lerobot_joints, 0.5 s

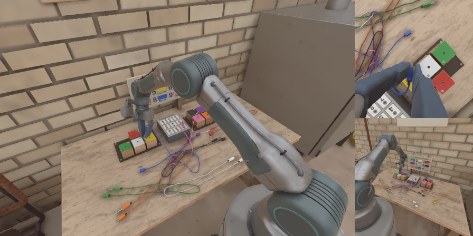R joints -9 56 68 13 64 66, 675 154 130, -17 18 -97, 89 46 -7, 10. Torso joints 283. Base. Camera 45 324 760, 66 -40 -64, -54 -84 -3
{"j1.pos": -9.1, "j2.pos": 56.3, "j3.pos": 68.0, "j4.pos": 13.1, "j5.pos": 64.4, "j6.pos": 65.7, "grip.pos": 11, "t1.pos": 282.5, "forward.pos": 0.0, "left.pos": 0.0, "turn_left.pos": 0.0}

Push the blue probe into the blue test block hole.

{"j1.pos": -15.9, "j2.pos": 59.1, "j3.pos": 59.2, "j4.pos": -18.0, "j5.pos": 61.7, "j6.pos": 93.2, "grip.pos": 0, "t1.pos": 282.5, "forward.pos": 0.0, "left.pos": 0.0, "turn_left.pos": 0.0}
